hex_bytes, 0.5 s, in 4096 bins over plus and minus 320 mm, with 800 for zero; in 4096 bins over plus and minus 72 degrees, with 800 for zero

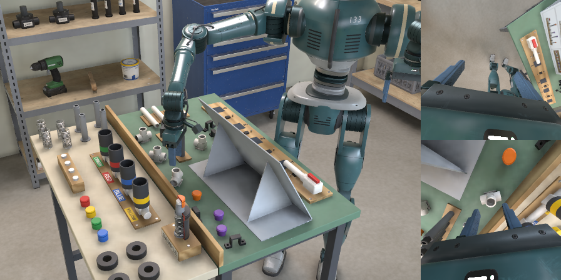R -108 893 1349, 0 100 1, -25 1 -97, 50. L 586 653 1301, 0 100 0, -96 0 29, 110. Base. Camera 997, 0 52 85, 100 -1 0

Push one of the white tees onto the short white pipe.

80C7FD9248008007F28C5800800800800800800000800800800
